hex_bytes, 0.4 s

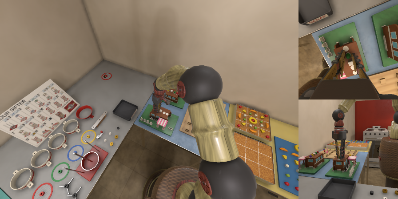R 68 818 504, 0 100 -1, 70 1 71, 24. Base. Camera 934, 0 81 59, 100 0 0

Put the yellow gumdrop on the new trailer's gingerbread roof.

76F8305F48037F78D7C71800800800
